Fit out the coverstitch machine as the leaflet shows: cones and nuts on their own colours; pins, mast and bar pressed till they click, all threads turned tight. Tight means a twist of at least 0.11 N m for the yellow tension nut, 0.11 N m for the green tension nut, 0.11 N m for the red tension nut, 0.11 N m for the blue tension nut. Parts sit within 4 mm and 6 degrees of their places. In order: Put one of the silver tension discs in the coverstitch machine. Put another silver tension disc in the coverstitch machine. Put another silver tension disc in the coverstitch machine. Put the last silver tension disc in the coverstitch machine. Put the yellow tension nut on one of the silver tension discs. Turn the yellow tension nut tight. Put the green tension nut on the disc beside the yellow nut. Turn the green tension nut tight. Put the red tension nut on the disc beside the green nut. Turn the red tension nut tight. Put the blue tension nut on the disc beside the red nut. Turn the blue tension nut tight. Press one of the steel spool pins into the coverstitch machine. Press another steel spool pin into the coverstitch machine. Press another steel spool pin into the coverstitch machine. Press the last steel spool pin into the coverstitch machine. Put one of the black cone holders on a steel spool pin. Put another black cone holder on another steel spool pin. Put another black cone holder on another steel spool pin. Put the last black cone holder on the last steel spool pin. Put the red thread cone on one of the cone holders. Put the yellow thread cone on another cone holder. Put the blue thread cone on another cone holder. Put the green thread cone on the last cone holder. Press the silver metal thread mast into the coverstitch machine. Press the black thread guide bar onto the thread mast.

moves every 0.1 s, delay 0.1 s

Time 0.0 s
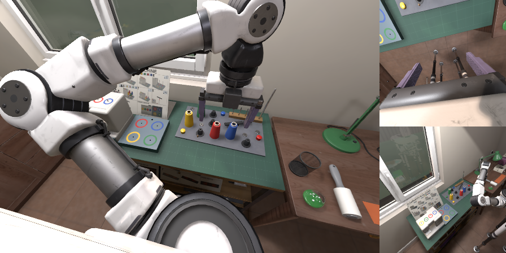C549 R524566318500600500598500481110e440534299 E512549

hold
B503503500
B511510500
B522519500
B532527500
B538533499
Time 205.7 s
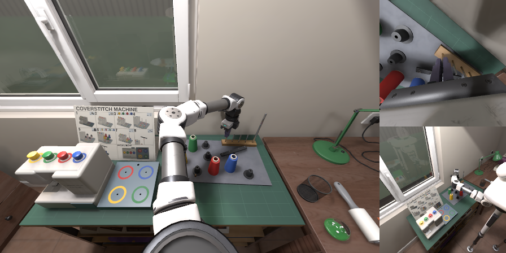C542 R553639395500600500566500575005e486568337 E500542

R483453493
R473457489499499500500
R464464486
R458471484499498500500
R454479482500498500500
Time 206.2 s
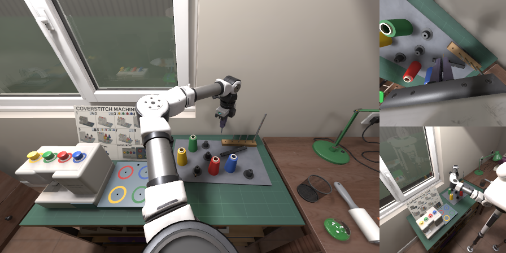C542 R540617389500600500566500575005e474556332 E500542

R452485481500498500500
R450491480499498500500
R450493480499497500500e459490471
R449497479499497500500e461491469
R449499479500497500500
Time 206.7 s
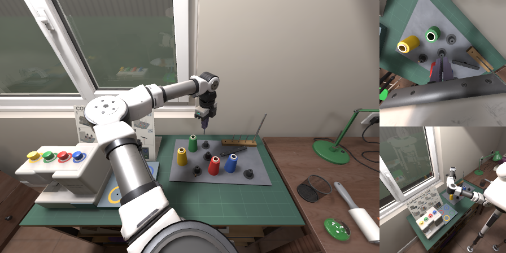C542 R515611378500600500562500578005e451549319 E500542

R449501480500497500500
R450503480499497500500
R450505480499497500500
R450506480500497500500
R450507480500497501500
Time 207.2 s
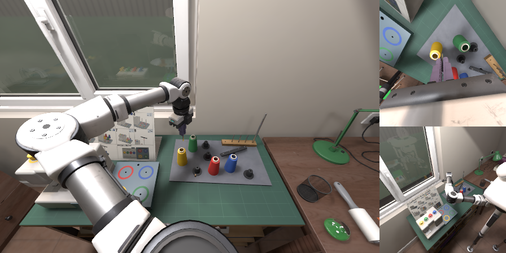C542 R488612367501600500558499582005e432548300 E500542

R450509480499497501500
R450510480499497500500
R451511480500497500500
R451512480500497500500
R451513481500497500500
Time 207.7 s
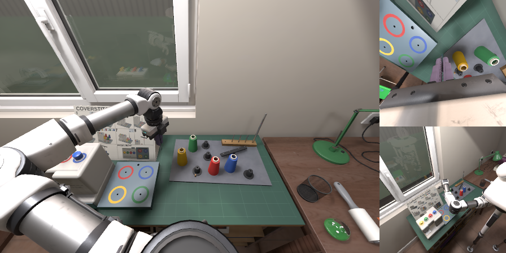C542 R462617355500600500553500585005e420551279 E500542

R451514481
R452515481500498501500
R452516481500497501500
R453518481
R456519482500499500500
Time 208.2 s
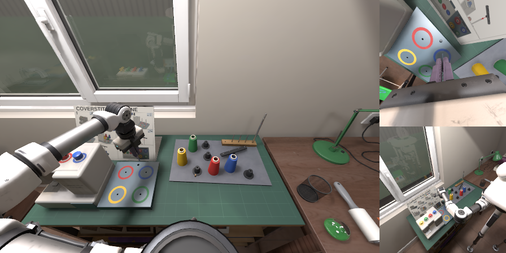C542 R436625345500600500549500587005e414556260 E500542

R461519484500499500500
R472518489
R482515493
R491509497
R497503499
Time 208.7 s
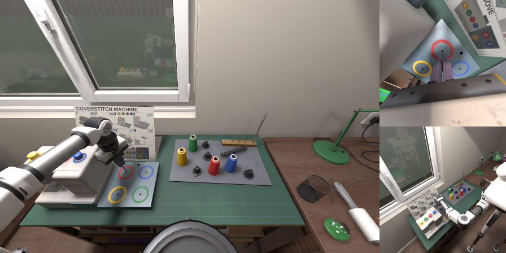C542 R421634338500600500548500588005e412562250 E500542

hold
hold
R501506501
R501512501
R500513501
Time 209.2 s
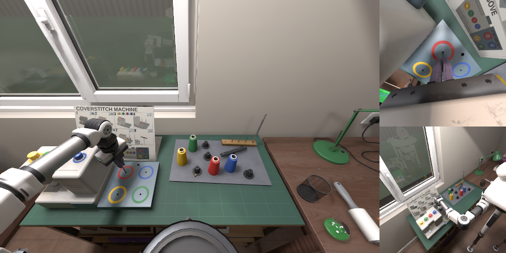C542 R421636338500600500548500588005e412562250 E500542

R500509500
R500505500
hold
hold
hold
R500504500
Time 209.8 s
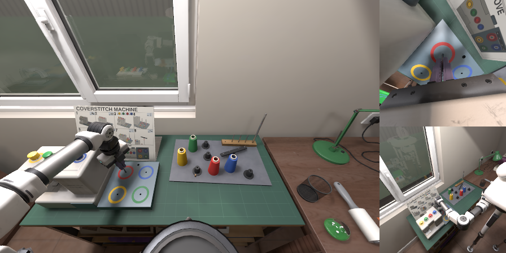C542 R421639338500600500548500588005e412564250 E500542

R500508500
R500510500
R501511500
R501511500
R500510500
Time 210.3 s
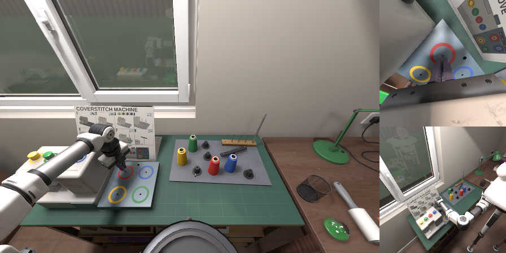C542 R420642338500600500548500588005e412566251 E500542

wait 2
R500505500
R500503500
R500500500
R501498500
hold
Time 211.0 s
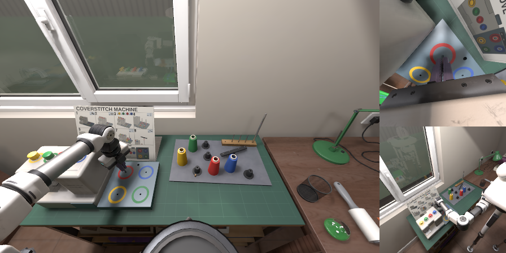C542 R421642338500600500548500588005e412566251 E500542

hold
R500498500500499500515
hold
hold
hold
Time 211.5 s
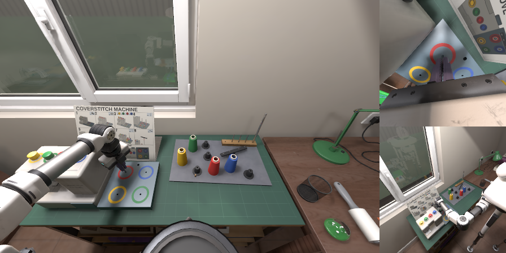C542 R421642338499600500548500588005e412566251 E500542

hold
hold
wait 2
R500488499
R501474500
R503462501
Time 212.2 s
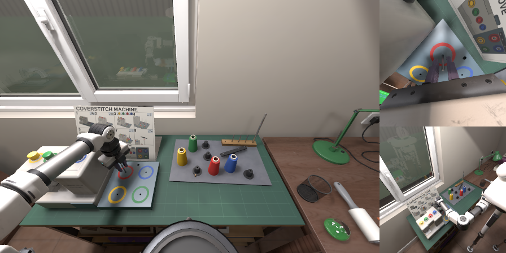C542 R421640338500600500548500588020e412564250 E500542

R507456503500501500500
R519458507
R532464512499501500506
R542473516499501500500
R548481518500502500500
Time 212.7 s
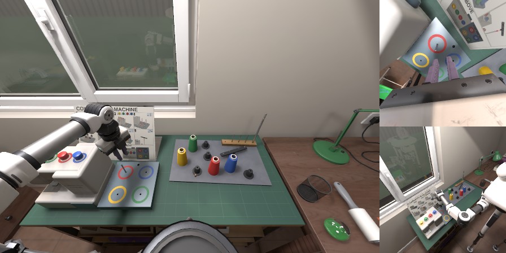C542 R428619341500600500548500588020e414554253 E500542

R551488519500502499500
R552492519500502499500
R552496519500502500500
R552499519500502500500
R552501519500502500500
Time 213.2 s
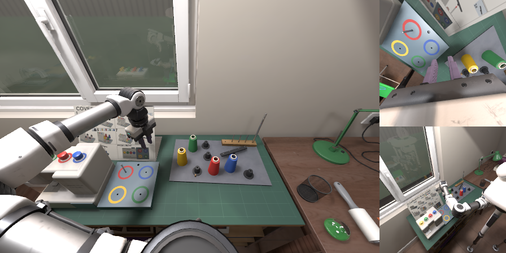C542 R455613352500600500551500586026e418549270 E500542

R552502520500503500500
R552503520500503499500
R552504519500503499500
R552506519501503500500
R552506519501503500500
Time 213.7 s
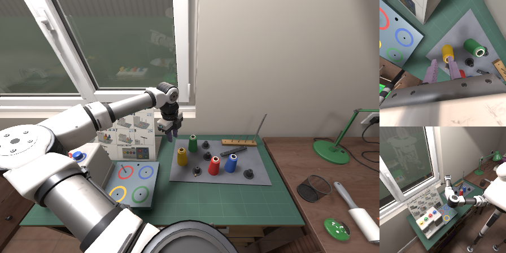C542 R482614363500600499555501583026e428548292 E500542

R552507519500503500500
R552508519500503500500
R552509519
R552509519500502499500
R552510519500503499500
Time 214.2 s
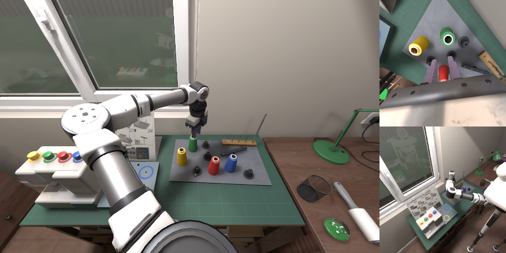C542 R510618373499600499559501581026e444551314 E500542

R551511519501503500500
R551511519501503500500
R551511519
R551512519501502500500
R550513519
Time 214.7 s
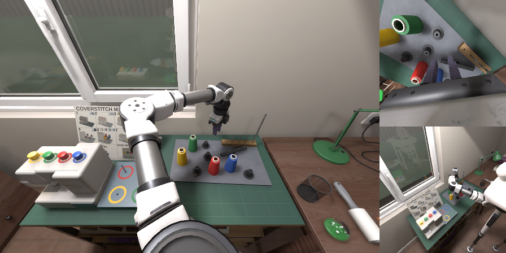C542 R537624384500600499563501578026e467556330 E500542

R548514518500502499500
R543513516
R533512512
R522510509
R511506505501500500500
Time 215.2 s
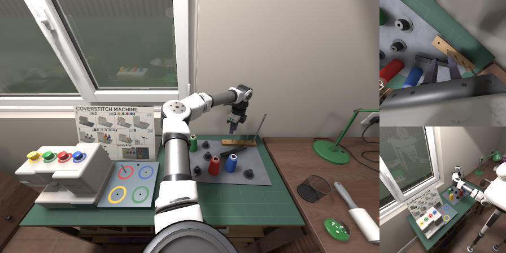C542 R560630393500600499565501576026e491563337 E500542

hold
hold
hold
R500508501
R500518501
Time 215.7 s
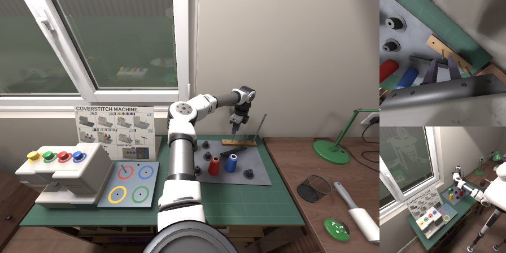C542 R563632394500600500565500576026e494564338 E500542

R500529500
R500532500
R500525500
R500513500
R500505500
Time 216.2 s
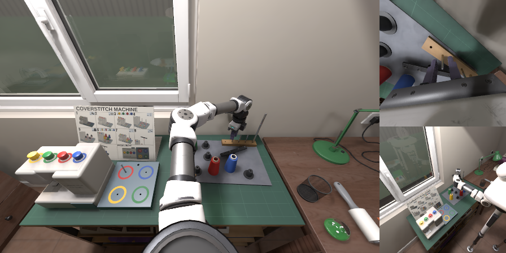C542 R563645394500600500565500576026e495571338 E500542

hold
hold
R500500500500500500474
hold
hold
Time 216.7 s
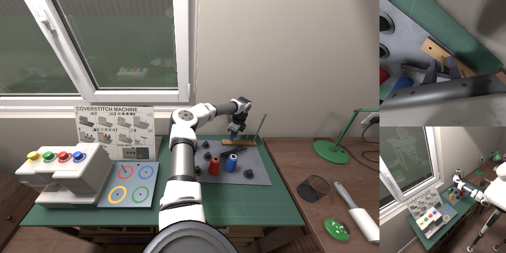C542 R563646395500600500565500576025e495572338 E500542

hold
hold
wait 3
R500488500
R499476500
R494468497
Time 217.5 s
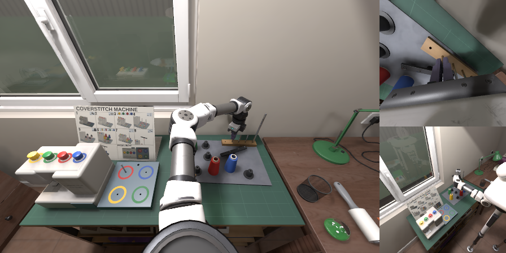C542 R563644394500600500565500576005e495571338 E500542

R487467492
R475471484
R465477477500499500500
R459483471e451479485
R457488468499499500500
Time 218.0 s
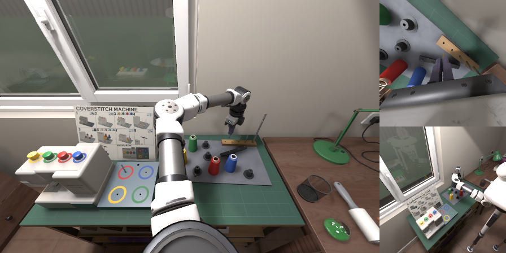C542 R554629388500600501565499576005e481561335 E500542

R458492466499498500500
R458495465
R458496463499498501500
R459497463499498501500
R459498463499498500500
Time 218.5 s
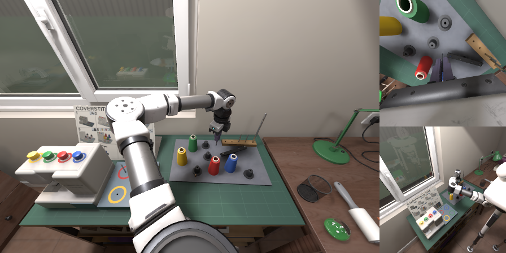C542 R532625370500600501562499578005e456552323 E500542

R459499464499497500500
R458500464499497500500
R458500465499498500500
R456501467500498500500
R455501468500497500500
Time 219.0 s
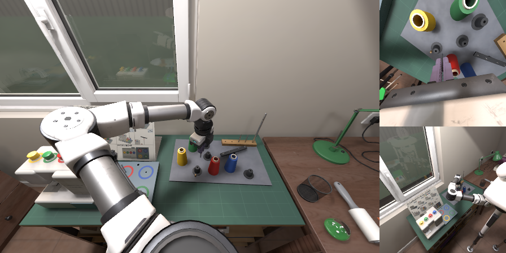C542 R510624350500600500559500581005e435548304 E500542

R454502470499497500500
R453503473499497500500
R451503476
R450503478500498501500
R449504481500497501500
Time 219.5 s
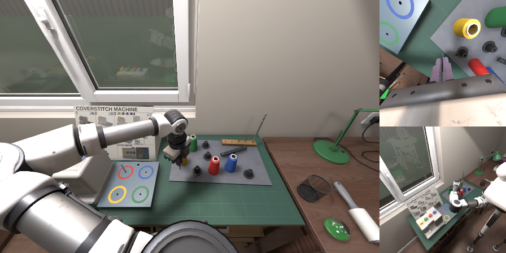C542 R486625334501600500555499583005e420548276 E500542

R449505484499497500500
R447505486499497500500
R447506487
R447506488500498501500
R447506488
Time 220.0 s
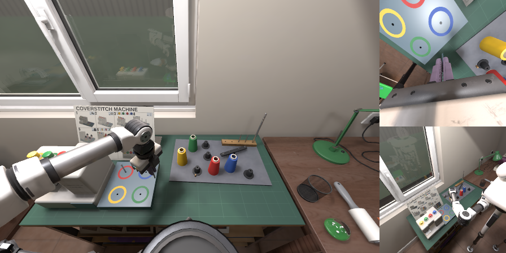C542 R459628325501600500551500586005e415551249 E500542

R448507486500498500500
R450508484
R453508483
R457508483500499501500
R467508486
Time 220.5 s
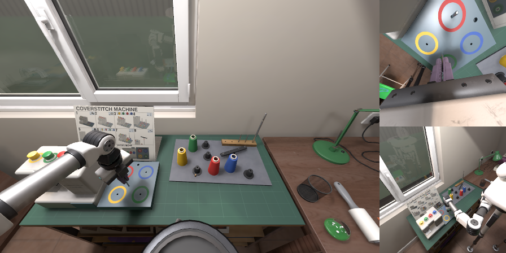C542 R432631317501600500549500587005e415555230 E500542

R478507489500499500500
R489504494
hold
hold
hold
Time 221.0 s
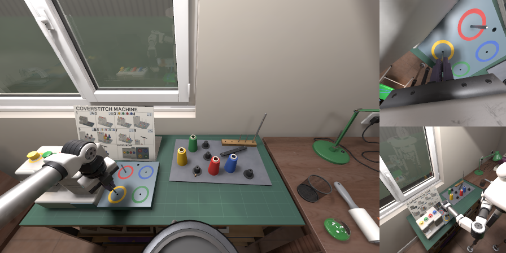C542 R421634312500600500548500588005e417557224 E500542

R500506501
R500512501
R500513500
R500509500
R501505500
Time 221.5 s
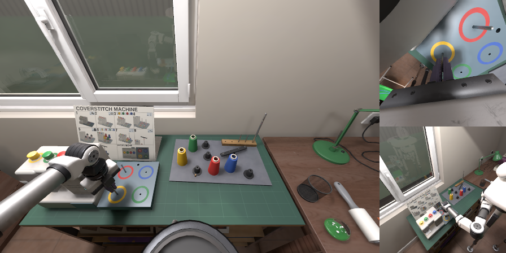C542 R421638312500600500548500588005e416559225 E500542

hold
hold
R500504500
R500508500
R500510500
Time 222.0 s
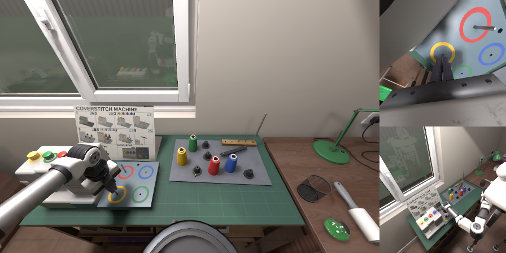C542 R421640312500600500548500588005e416559225 E500542

R500510501
R500509501
R500509500
hold
hold
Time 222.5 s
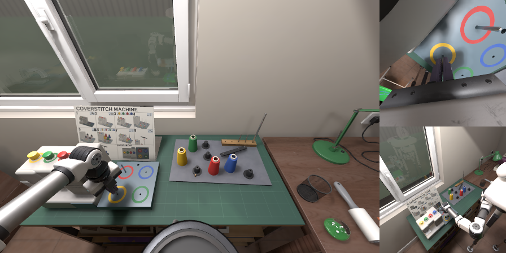C542 R421642312500600500548500588005e415561226 E500542

R500504500
R501502500
R501500500
R500498500
R500497500
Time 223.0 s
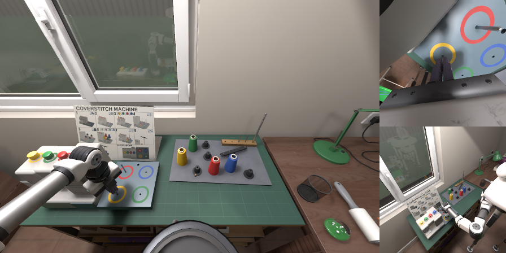C542 R421642312500600500548500588005e416561225 E500542

hold
hold
R501497500500500500515
hold
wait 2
R500498500
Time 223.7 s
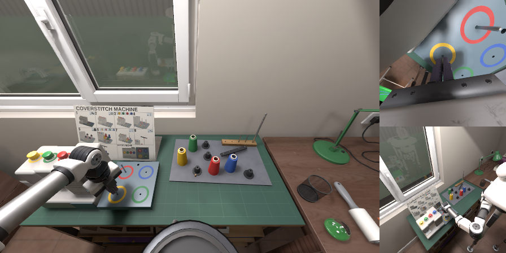C542 R421642312500600500548500588005e416560225 E500542

hold
hold
R500500500
hold
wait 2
R500488500
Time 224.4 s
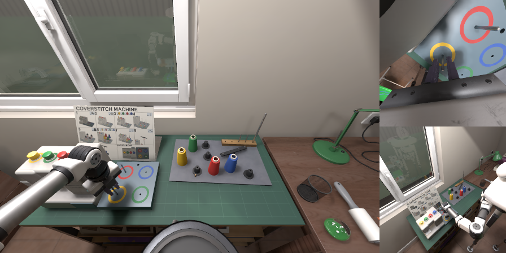C542 R421641312500600500548500588020e416560225 E500542

R501475500
R503464501
R506459503
R517460509
R529465515500501500506
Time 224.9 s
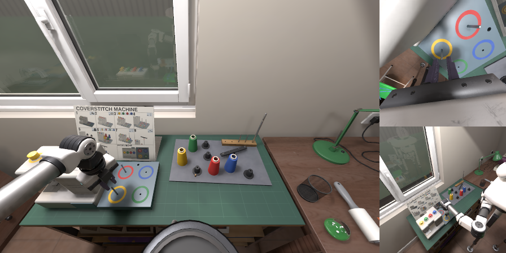C542 R423628313500600500548500588020e417553224 E500542

R539473520
R544481522500501500500
R547487524e496496537
R548491525500502500500e493507540
R548495525
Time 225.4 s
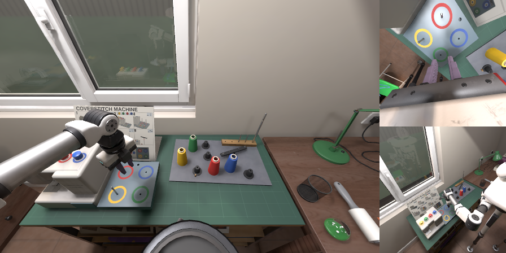C542 R442614323499600500549500587026e417546238 E500542

R548497525500502499500
R548498525500502499500
R549500525500502500500
R549502525500502500500
R548503525500503500500
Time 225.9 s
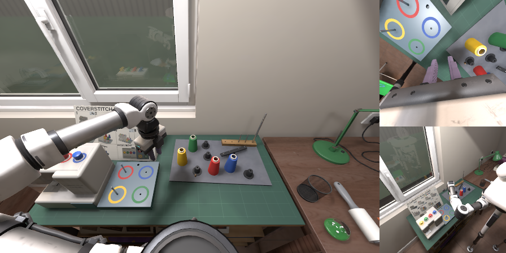C542 R468613337500600500552500585026e418545264 E500542

R548503525500503499500
R548504524501503499500
R548505524501502500500
R548505525500502500500
R549506525500503500500
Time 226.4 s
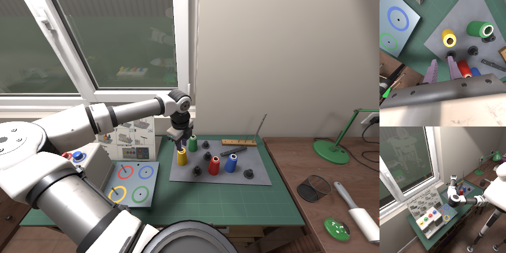C542 R493615351500600500556500583026e428544291 E500542

R549507525
R548507524501502499500
R548507524501503499500
R548508525500503500500
R548509525500502500500
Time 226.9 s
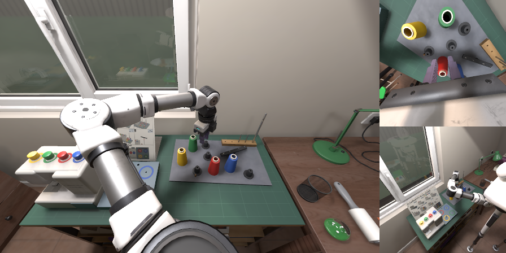C542 R519618365500600500560500580026e446547314 E500542

R547510524501502500500
R547510524501502500500
R548510525500502500500
R548510525500502499500
R547512524501502499500
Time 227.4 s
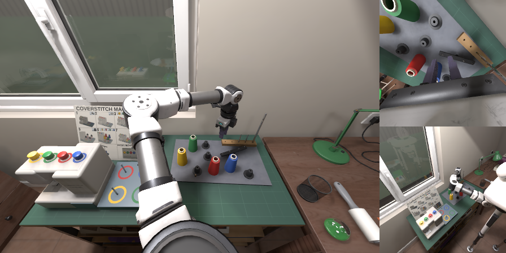C542 R544623378499600499563501578026e470554330 E500542

R546512524
R544512523501501500500
R540512521
R531511517
R520509512
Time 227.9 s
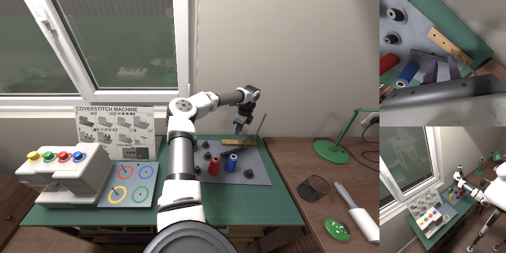C542 R568629391500600499565501576026e497562338 E500542

R509505506
R503501503501501500500
hold
R499500500
hold
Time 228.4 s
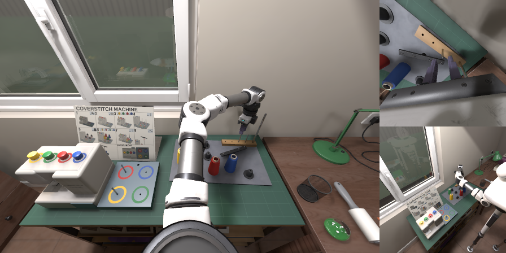C542 R573632394499600500565500576026e504564338 E500542

hold
R500508501
R500518501
R500529500
R500532500
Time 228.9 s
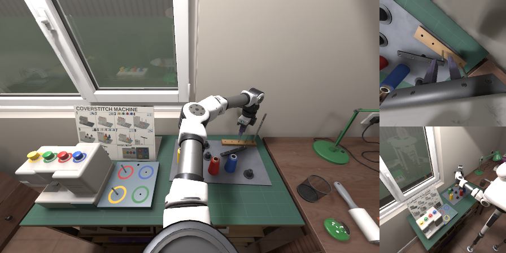C542 R573635394500600500565500576026e504566338 E500542

R500525500
R500514500
R500505500
hold
hold
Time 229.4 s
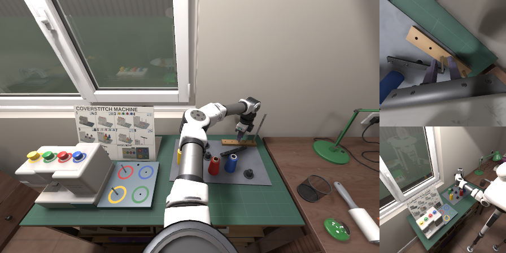C542 R573646394500600500565500576026e505572339 E500542

R500500500500500500474
hold
hold
hold
hold
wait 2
